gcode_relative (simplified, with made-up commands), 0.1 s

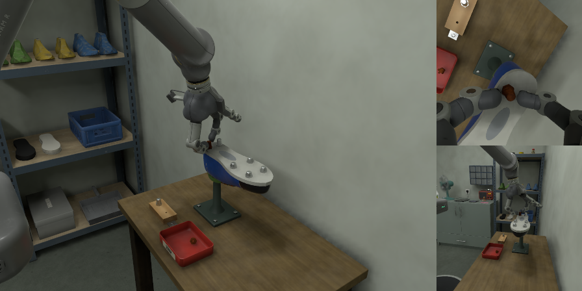R 651 111 231, 23 11 -97, 88 40 26, 19, tips 0 -22 158, 30 122 160, 0 20 160, -30 125 157. Camera 128 -648 644, 54 73 -41, 81 -59 0

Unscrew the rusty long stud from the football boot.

G91 G1 X0.0 Y0.0 Z0.0 A-0.1 B0.2 C-8.4 S18.7
